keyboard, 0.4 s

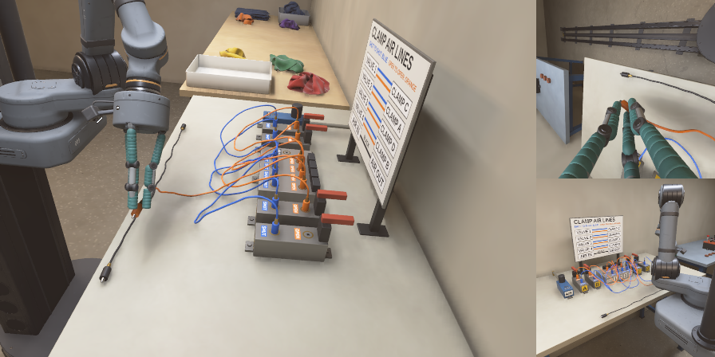R -207 426 538, 3 83 -56, -79 36 50, 17. Base. Camera 1362, 5 54 84, 100 -10 0

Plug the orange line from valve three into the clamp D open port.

> d38 r59 w6 i12 e7 l7 x17
